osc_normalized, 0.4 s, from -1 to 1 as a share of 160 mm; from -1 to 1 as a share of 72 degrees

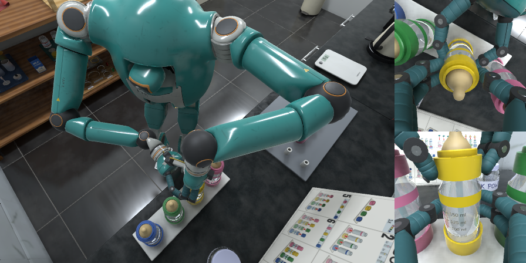R 443 200 881, 57 82 -8, 82 -57 0, 47, tips 0 -31 145, 12 32 147, -12 33 146. L 446 204 936, 1 -1 -100, -98 20 -1, 43, tips 0 30 145, 12 -29 146, -12 -31 147. Base. Camera 624 222 1536, -51 -6 -86, -17 99 3

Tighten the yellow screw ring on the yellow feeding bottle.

[0.000, 0.000, 0.000, 0.000, 0.000, 0.000, 0.49, 0.000, 0.000, 0.000, 0.000, 0.000, 0.000, 0.000, 0.000, 0.000, 0.000, 0.005, 0.000, 0.000, 0.001, -0.218, 0.54, 0.000, 0.000, 0.000, 0.000, 0.000, 0.000, 0.000, 0.000, 0.000, 0.000, 0.000, 0.000]
